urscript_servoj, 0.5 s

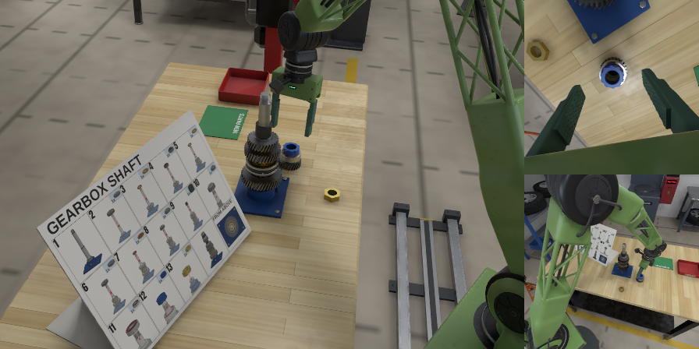R joints 10 26 115 10 43 57, 707 -89 993, -4 12 -99, 96 27 0, 78. Torso joints 576. Base. Camera -21 924 1772, 50 -63 -60, -76 -65 4
servoj([0.1795, 0.4451, 2.0078, 0.1690, 0.7559, 0.9928])
rq_move(63)
set_torso([0.576])
set_base([0.000, 0.000, 0.0000])

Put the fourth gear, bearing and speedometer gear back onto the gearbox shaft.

servoj([0.1453, 0.4554, 2.0545, 0.0023, 0.6292, 1.1463])
set_base([0.000, 0.000, 0.0004])
